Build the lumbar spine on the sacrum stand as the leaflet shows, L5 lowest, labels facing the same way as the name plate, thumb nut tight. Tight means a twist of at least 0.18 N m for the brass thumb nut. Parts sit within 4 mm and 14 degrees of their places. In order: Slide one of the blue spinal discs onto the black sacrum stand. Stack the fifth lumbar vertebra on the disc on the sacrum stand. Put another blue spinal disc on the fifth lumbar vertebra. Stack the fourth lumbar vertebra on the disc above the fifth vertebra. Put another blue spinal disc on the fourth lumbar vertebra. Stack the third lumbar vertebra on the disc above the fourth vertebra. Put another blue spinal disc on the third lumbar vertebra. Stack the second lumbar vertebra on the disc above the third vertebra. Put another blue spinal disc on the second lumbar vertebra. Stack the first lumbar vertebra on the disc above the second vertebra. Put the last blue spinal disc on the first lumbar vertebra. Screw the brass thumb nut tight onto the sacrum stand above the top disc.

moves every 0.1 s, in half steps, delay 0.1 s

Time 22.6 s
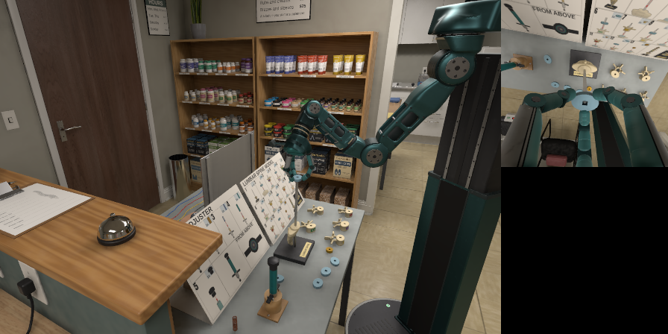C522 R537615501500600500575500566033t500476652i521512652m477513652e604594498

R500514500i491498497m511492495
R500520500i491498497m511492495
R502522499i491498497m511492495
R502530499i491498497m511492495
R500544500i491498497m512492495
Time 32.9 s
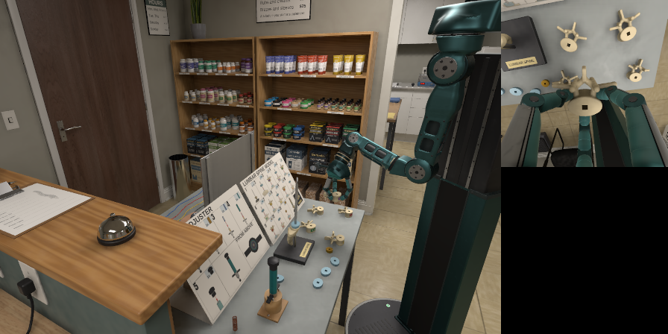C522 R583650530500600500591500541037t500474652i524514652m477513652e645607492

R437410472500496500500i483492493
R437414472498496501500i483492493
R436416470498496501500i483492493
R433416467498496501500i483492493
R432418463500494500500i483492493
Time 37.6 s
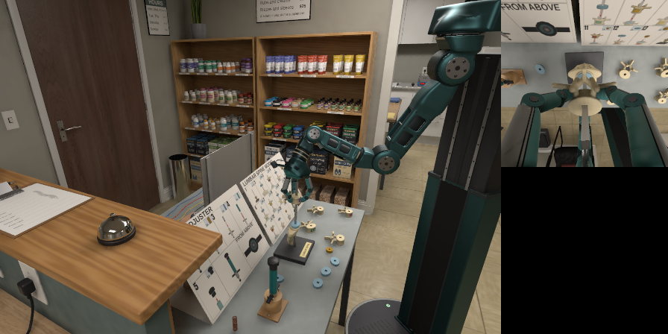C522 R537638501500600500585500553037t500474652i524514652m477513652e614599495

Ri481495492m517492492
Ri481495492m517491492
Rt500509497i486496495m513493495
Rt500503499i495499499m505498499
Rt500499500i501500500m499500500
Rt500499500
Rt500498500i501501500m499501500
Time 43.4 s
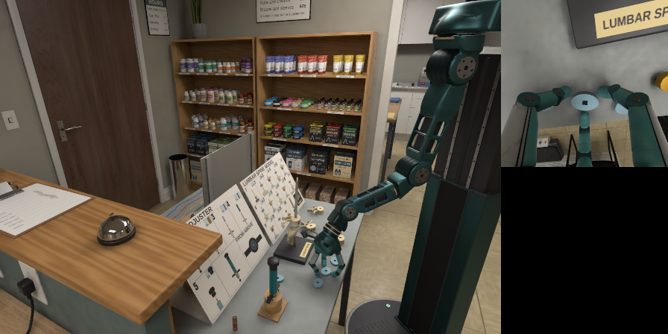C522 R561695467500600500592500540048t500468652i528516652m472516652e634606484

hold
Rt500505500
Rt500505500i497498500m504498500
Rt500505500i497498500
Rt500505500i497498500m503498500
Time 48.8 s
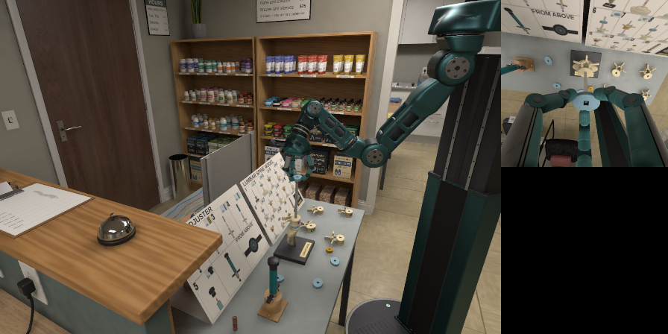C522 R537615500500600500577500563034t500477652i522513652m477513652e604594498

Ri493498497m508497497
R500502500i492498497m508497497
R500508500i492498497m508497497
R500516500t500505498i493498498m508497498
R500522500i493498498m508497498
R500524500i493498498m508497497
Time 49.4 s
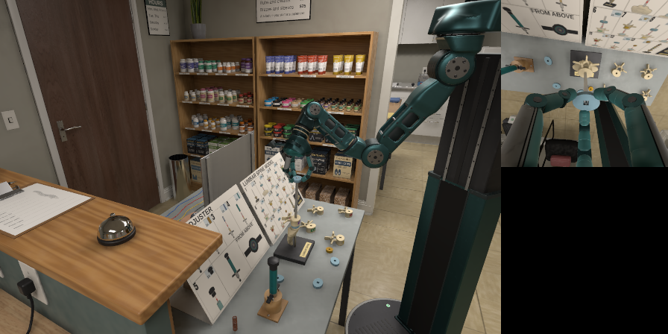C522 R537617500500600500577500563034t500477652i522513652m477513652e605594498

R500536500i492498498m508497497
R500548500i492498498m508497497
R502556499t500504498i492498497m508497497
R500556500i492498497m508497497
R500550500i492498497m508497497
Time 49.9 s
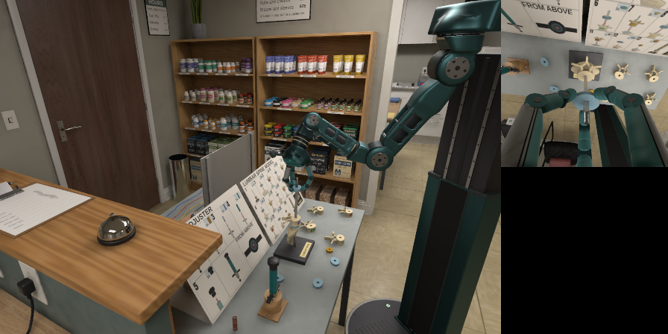C522 R537627500500600500577500563034t500477652i522513652m477513652e609597497

R500540500i493498497m508497497
R500532500i493498497m508497497
R502526499i493498498m508497497
R502514499i493498498m508497497
Ri493498498m508497497
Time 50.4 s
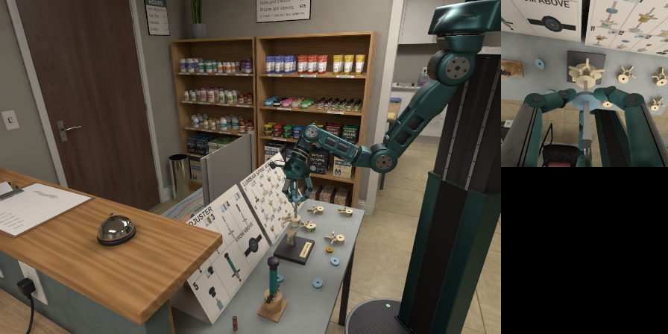C522 R537638500500600500577500563034t500476652i522513652m477513652e612598496

R500500500i492498497m508497497
Ri492498497m508497497
Rt500503499i494499498m506498498
Rt500501500i498500500m502499500
Rt500499500i501500500m499500500
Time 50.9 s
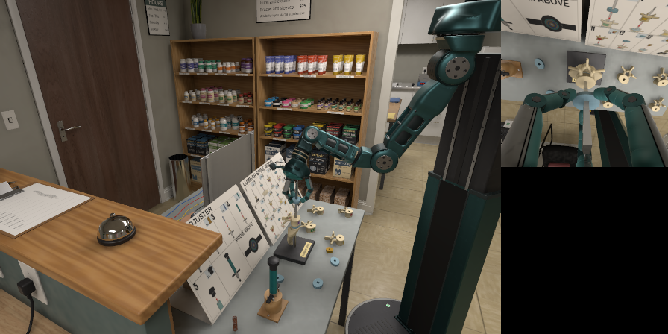C522 R537638500500600500577500563034t500476652i522513652m477513652e612598496

Rt500499500i501501500
Rt500498500i502501500m499501500
Rt500497500i502501500m498501500
Rt500497500i503502500m497502500
Rt500496500i502501500m498501500
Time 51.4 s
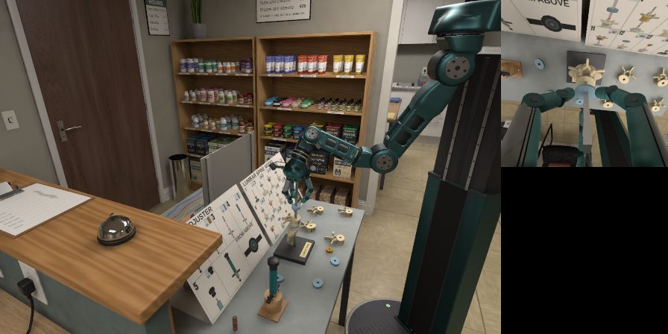C522 R537638500500600500577500563040t500473652i525514652m475514652e612598496

hold
Rt500498500
R500496500t500499500i501500500
R500472500t500499500
R500442500
R500414500
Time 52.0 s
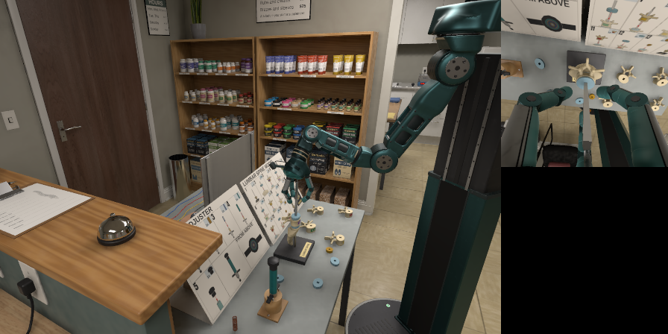C522 R537634500500600500577500563045t500469652i527515652m473515652e611598496

R500400500m499500500
R498400501
R500414500
R500448500
hold
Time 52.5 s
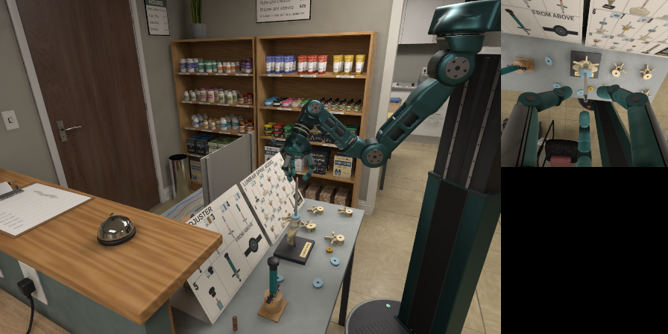C522 R537613500500600500577500563046t500469652i527516652m473516653e603593498

hold
hold
R500488517498508501500t500497500i503502500m497501500
R503482539498518501500
R512502564498530501500
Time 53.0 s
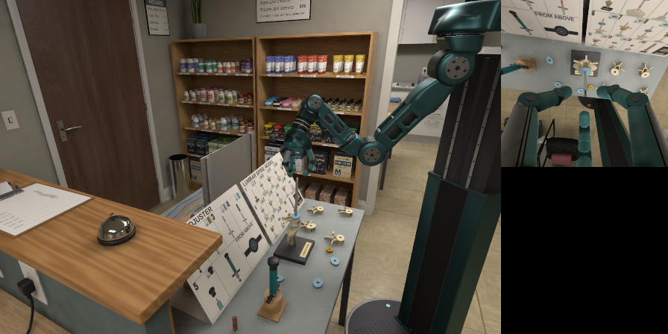C522 R537610501500600500579500562047t500468652i527516652m472516653e602592499

R522532579500538500500
R529562575502536499500
R533580558502530499500
R535592545502524499500
R535596538502520499500
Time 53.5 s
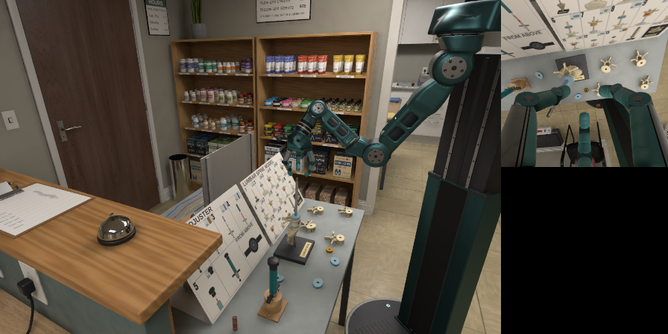C522 R543622520500600499594500535052t500466652i530517652m470517653e614598503

R534598535502518499500
R533600533502516499500
R534600530503516501500
R535600526501514502500
R534600524501514502500
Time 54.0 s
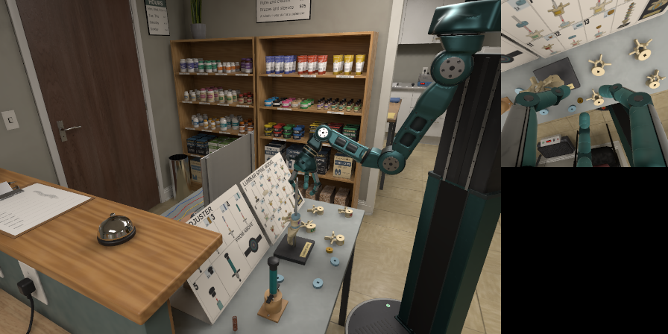C522 R552648528500600500598500520052t500466652i530517652m470517653e627604500

R531600523500514500500
R531602521502512499500
R528600520503512501500
R522588513
R513572508501506502500
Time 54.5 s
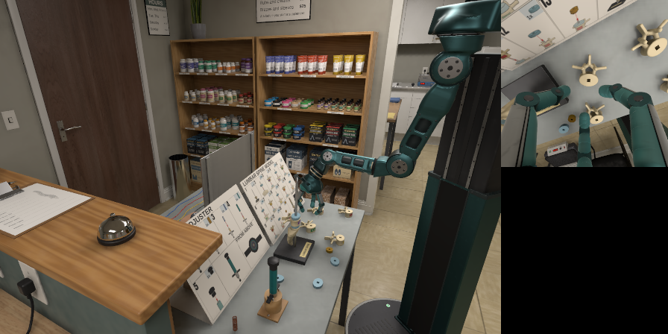C522 R560674534500600500600500509052t500466652i530517652m470517653e632605499

R505548502
R502530499
R500514500
hold
hold
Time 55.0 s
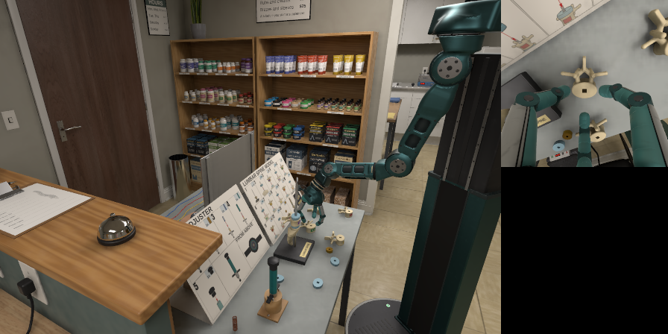C522 R561683534500600500600500507052t500466652i530517652m470517653e631604500

hold
R499512498
R497526499
R498534501
R498534501
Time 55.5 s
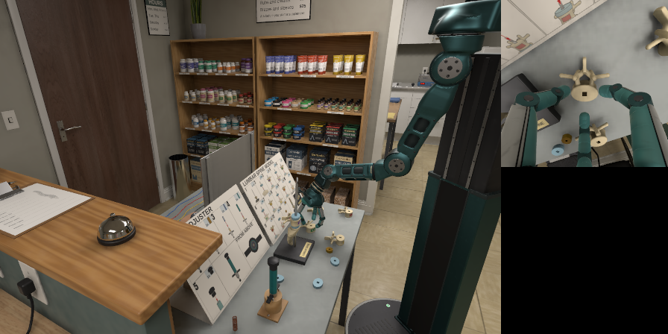C522 R561687534500600500600500507052t500466652i530517652m470517653e630604500

R500532500
R500524500
R502516499
R500510500
hold
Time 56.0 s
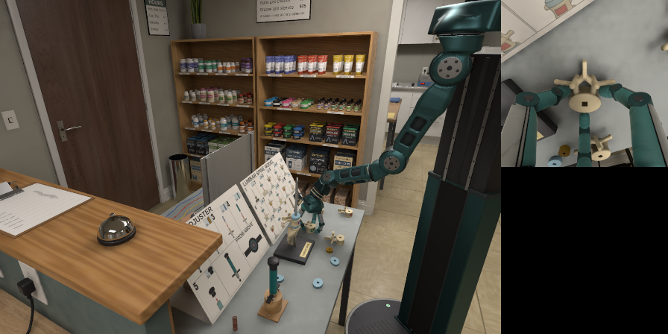C522 R561693534500600500600500507052t500466652i530517652m470517653e626603503

hold
hold
Rt500505500i496498500m505497500
hold
Rt500505500i496498500
Rt500505500i496498500m505497500
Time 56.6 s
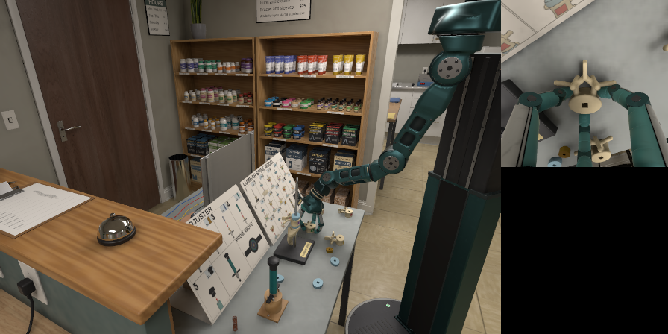C522 R561694534500600500600500507044t500470652i527516652m474515653e626603503

Rt500505500i496498500
Rt500502500i496498500m505497500
Ri499499499m502499499
Rt500506497i493496497m508496496
Rt500512495i486492494m513492493
Rt500514494i483490492m517490492
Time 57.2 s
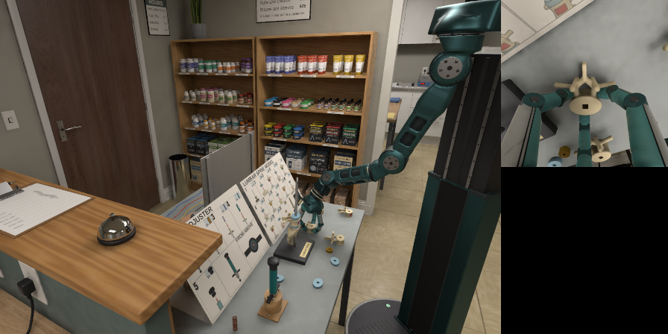C522 R561694534500600500600500507037t500474652i525514652m478513652e626603503

Rt500513495m516491493
hold
Ri484491493
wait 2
R500492500
R500482500
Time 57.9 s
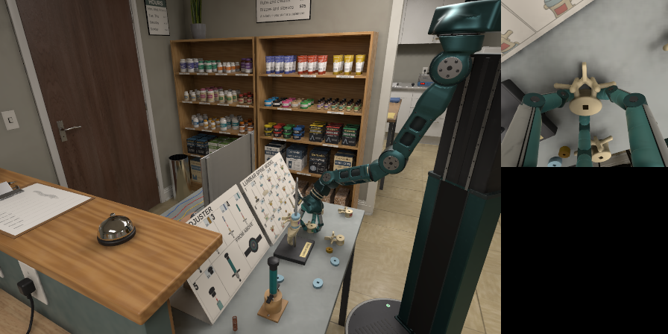C522 R561694534500600500600500507035t500475652i524514652m478512652e626603503

R502462499
R499440498
R494418496500498500500
R487404492499494498500
R481398488499492498500
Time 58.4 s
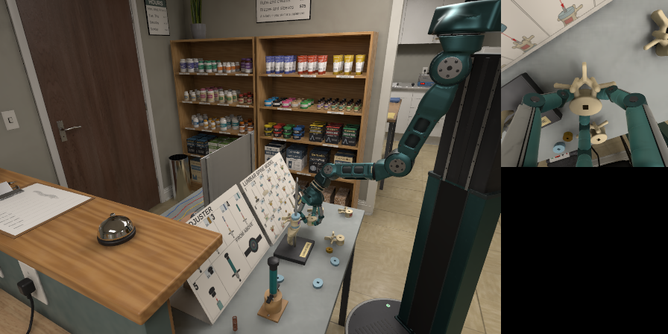C522 R561682534499600500600501508035t500475652i524514652m478512652e631605499

R479400484499492498500
R477400483500490500500
R474402480500490500500
R473400478500490500500
R473402478499488498500
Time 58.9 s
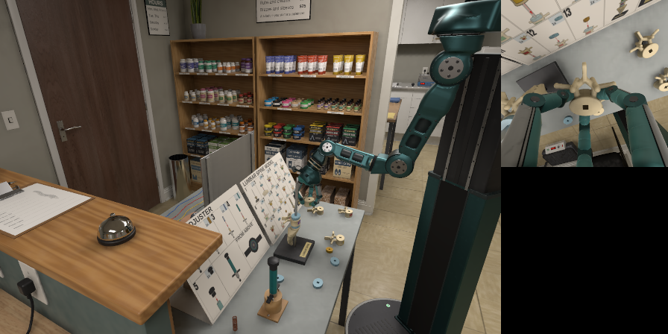C522 R555653529500600501599500516035t500475652i524514652m478512652e628604499

R472402476499486498500
R470402475499486498500
R470404470500486500500
R469406466500486500500
R469408462497484499500
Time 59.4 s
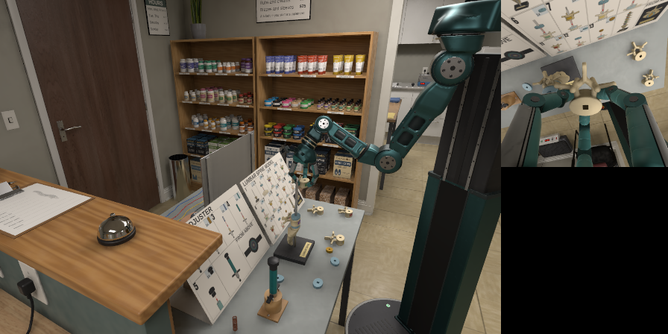C522 R547628522500600501596500528035t500475652i524514652m478512652e616599502

R467412456497482499500
R465420444500478500500
R468434435500476500500
R474462433500476500500
R482490438498480501500
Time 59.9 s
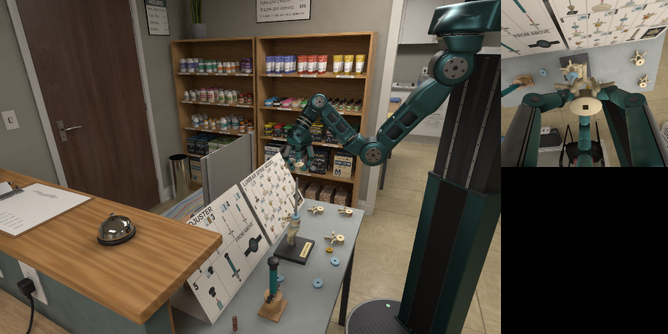C522 R539608509500600501589500545035t500475652i524514652m478512652e602592501

R492508454499486498500
R497510473500492500500
R499506490500496500500
R500502500498498501500
R501500502
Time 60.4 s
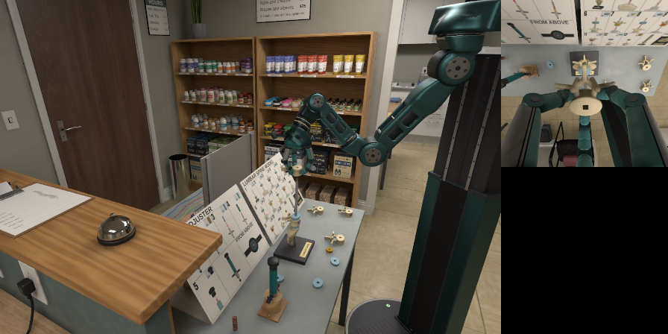C522 R537609500500600501584500553035t500475652i524514652m478512652e602592498

hold
hold
R500504500
R500506500
R502508499
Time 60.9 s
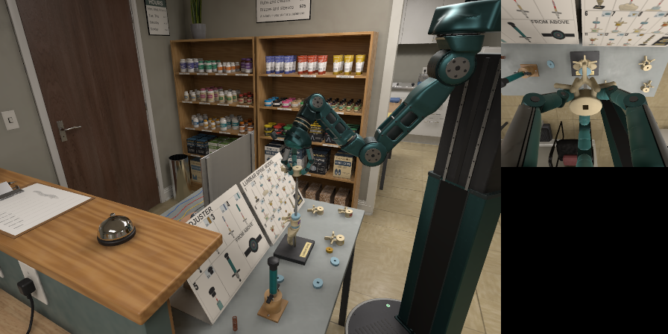C522 R537609500500600500584500554035t500475652i524514652m478512652e602593498

R502508499
R500508500
R500508500
R500508500
R500508500t500512496m517492492
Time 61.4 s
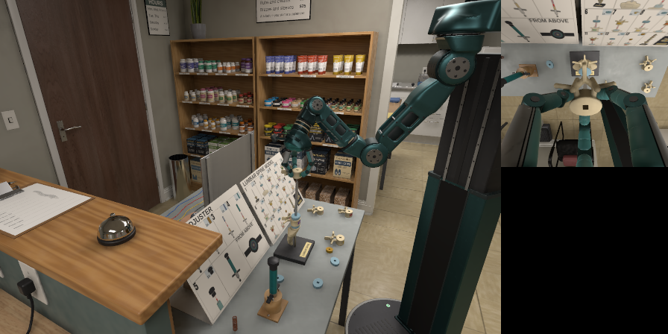C522 R537612500500600500584500554035t500475652i524514652m478512652e604593498

R500510500
R500510500
R500506500
R500502500
hold
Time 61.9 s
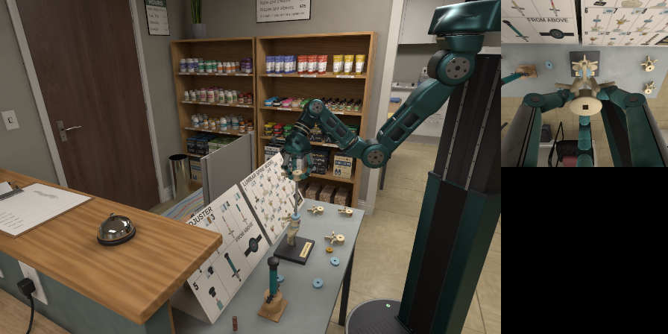C522 R537614500500600500584500554035t500475652i524514652m478512652e604594497

Rt500512495m517492492
R500500500m517492492
R500508500m517492492
R500516500m517492492
R502522499m517492492
R502524499m517492492
R500536500m517492492
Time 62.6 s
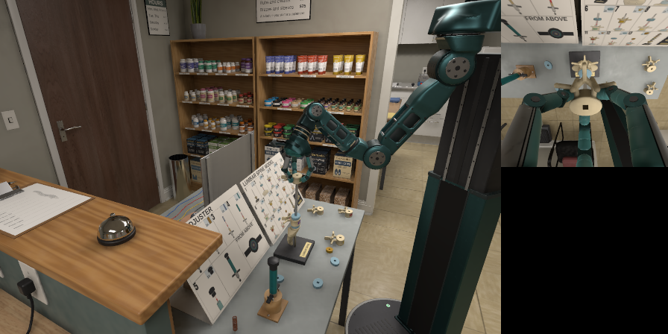C522 R537617500500600500584500554035t500475652i524514652m478512652e606595497

R500548500m517492492
R500556500m517492492
R500556500m517492492
R500552500m517492492
R500546500m517492492
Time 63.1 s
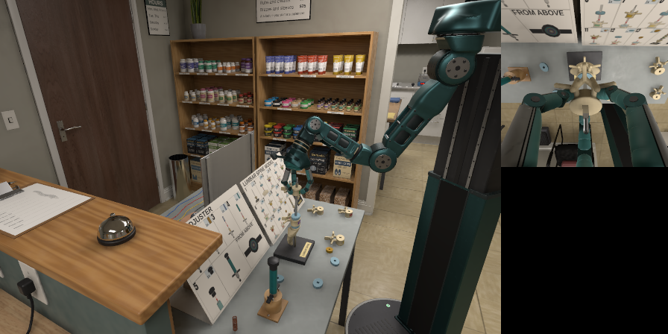C522 R537630500500600500584500554035t500475652i524514652m478512652e611598496

R500540500m517492492
R500532500m517492492
R500518500m517492492
Rm517492492
Rm517492492
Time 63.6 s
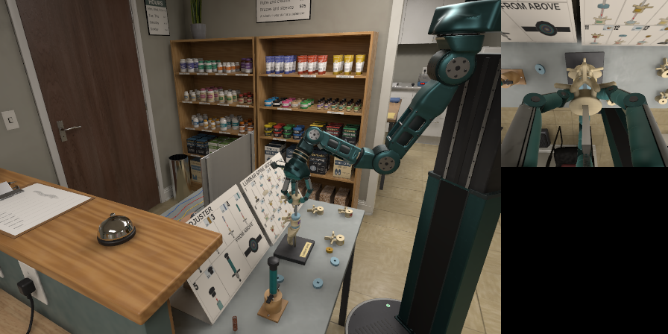C522 R537638500500600500584500554035t500475652i524514652m478512652e614599495

Rm517492492
Rt500509497i488493495m513494495
Rt500503499i496498499m504498499
Rt500499500i501500500m499500500
Rt500499500
Rt500498500i501501500m499501500
Rt500498500i502501500m498501500
Rt500497500i503501500m498501500
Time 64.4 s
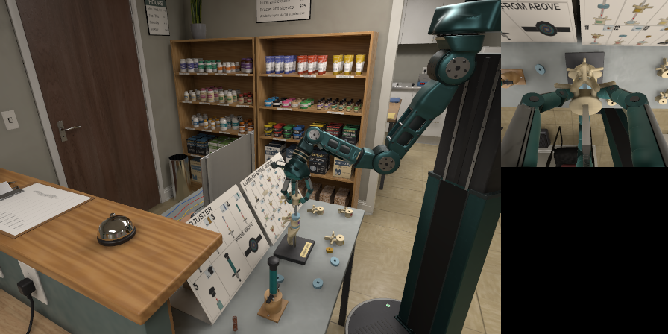C522 R537638500500600500584500554040t500472652i526515652m476514652e614599495

hold
Rt500498500i501500500m498501500
Ri499500500m498501500
R500496500t500499500m498501500
R500472500
R500442500
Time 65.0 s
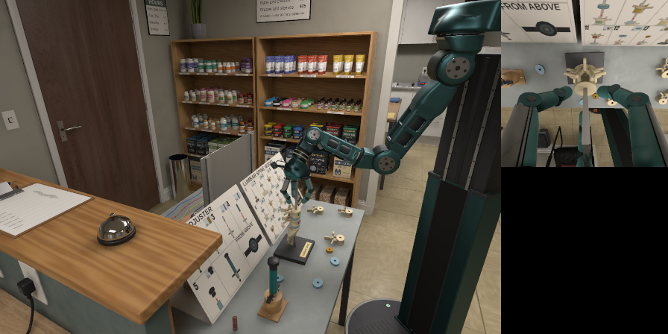C522 R537637500500600500584500554046t500469653i527516652m473515653e613599495

R500414500
R500398500
R500400500
R500414500
R500448500
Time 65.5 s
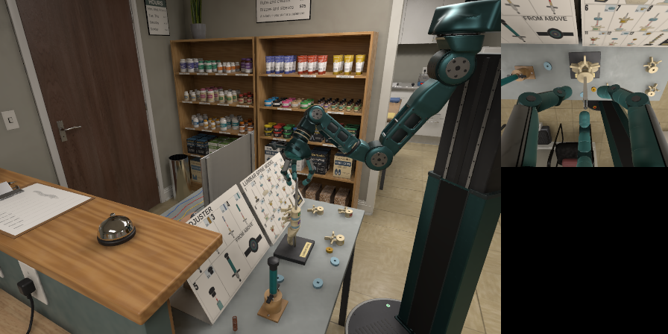C522 R537617500499600500584501554046t500469653i527516652m473516653e606595497

hold
hold
hold
R516488492503494501500t500499500i501500500m499500500
R538480482503486503500
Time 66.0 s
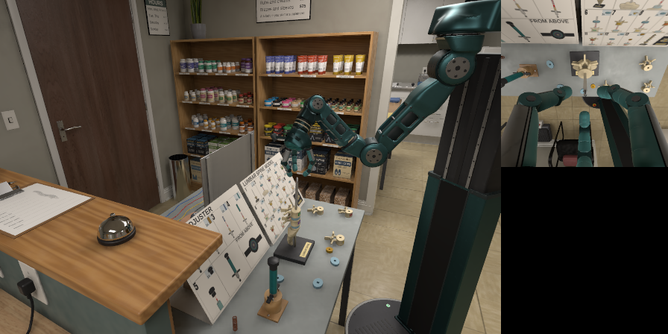C522 R537610500500600500584500554046t500469653i527516652m473516653e603593498

R563500469503478501500
R578532462499474498500
R574562459499474498500
R563582463499476498500
R552596467499478498500
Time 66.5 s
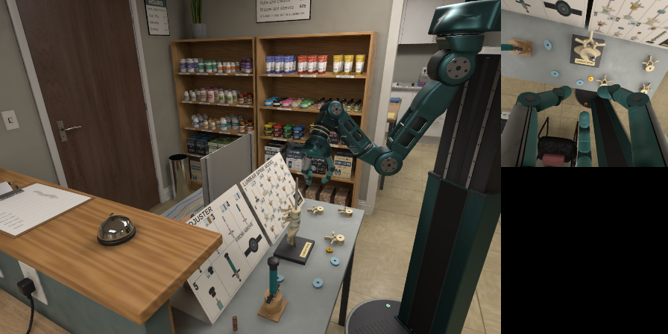C522 R555619491499600501570500571048t500468653i528516652m472516653e619602493

R542602470499482498500
R537604472500484500500
R536604476500486500500
R533606480500488500500
R529608481497490499500
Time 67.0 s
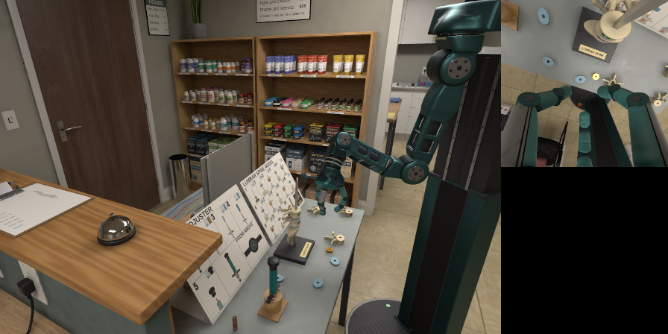C522 R565646484500600501559499580048t500468653i528516652m472516653e638607488

R528610484497490499500
R525608487498492501500
R524610489500494500500
R522608490500496500500
R516594492501496502500
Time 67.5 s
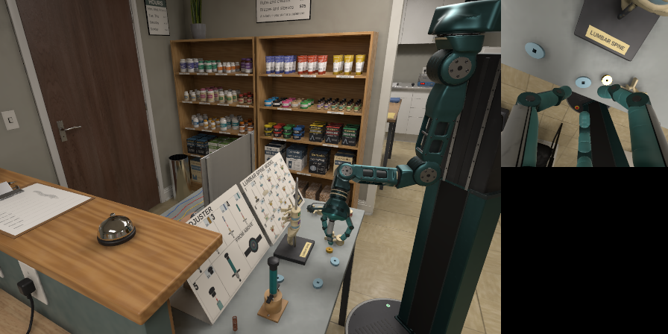C522 R572675480501600500554499584048t500468653i528516652m472516653e645608487

R509574495
R504550499
R500530500
R500514500
hold
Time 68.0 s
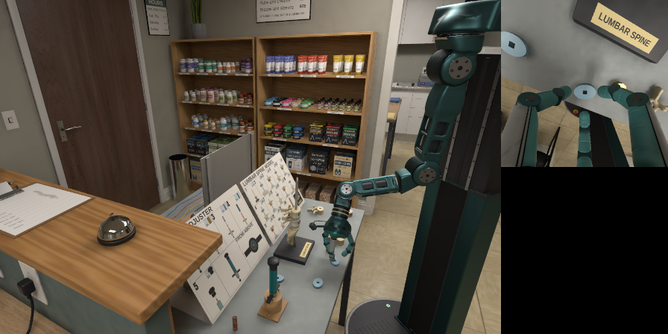C522 R573687480500600501553499585048t500468653i528516652m472516653e644607487

hold
hold
R500514500
R499528503
R499534503
R500530500
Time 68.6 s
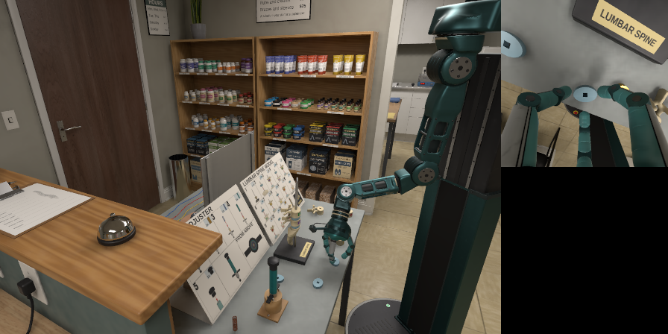C522 R573690480500600501553499585048t500468653i528516652m472516653e643607487

R500524500
R500516500
R500508500
hold
R500508500500500500500t500505500i496498500m504498500
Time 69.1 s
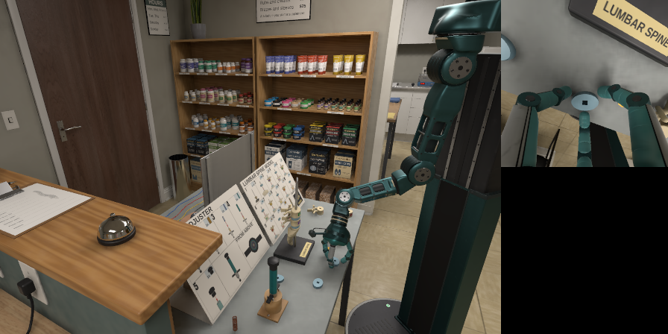C522 R573695480500600500553500585048t500468652i528516652m472516652e640607488

hold
hold
Rt500505500i496498500m504498500
Rt500505500
Rt500505500i496498500m504498500
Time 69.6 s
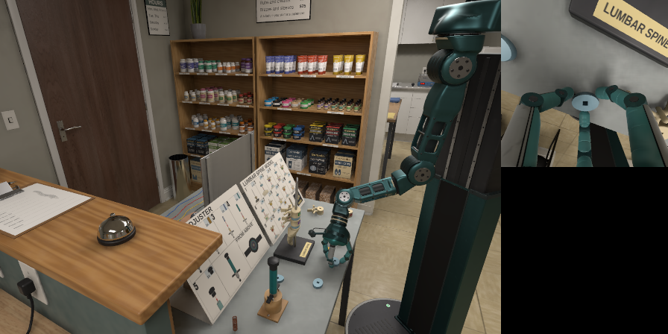C522 R572695480499600500553500585039t500473653i524514652m475514652e640607488

Rt500505500i496498500
Rt500505500i501500500m499500500
Rt500502499i498499499m502499499
R505508502t500505498i494497498m506496498
Rt500508497i489494496m511494496
Rt500509497i489494496m511494496
Rm511494496
hold
